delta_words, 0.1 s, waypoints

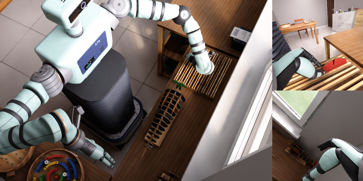R -168 812 141, 0 100 0, 82 0 -58, 81, tips 13 -10 103, 18 89 104, 3 90 105. L 246 1292 779, 28 82 50, 87 0 -49, 3, tips 13 -28 105, 13 -51 106, 5 -36 62. Base. Camera 2091, -6 91 41, 100 7 0

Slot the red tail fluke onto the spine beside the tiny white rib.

R right 0 tipaway 0 L right 5 down 18 away 10 tipaway 0 close 3t500493500i501508500m500500500 B501499500
